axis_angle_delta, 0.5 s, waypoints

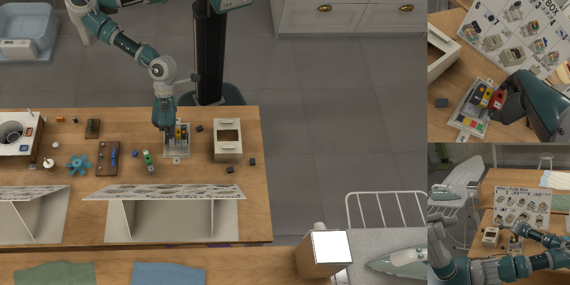R 438 -366 80, 0 0 -100, 93 -36 0, 26, tips 15 17 125, 14 72 125, 6 45 63, -10 42 56, -22 42 51. Base. Camera 1096 -512 1172, -44 21 -87, 38 92 2

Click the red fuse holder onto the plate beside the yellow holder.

position: 0.1 0.5 -0.5; rotation: 0.09 0.10 0.99 0.8; gripper: 1.1; thumb: 0.1 1.5 -0.2; index: 0.2 -1.5 -0.3; middle: 0.0 0.0 0.0; ring: 0.0 0.0 0.0; little: 0.1 -0.1 0.0
base: 0.0 0.0 0.0
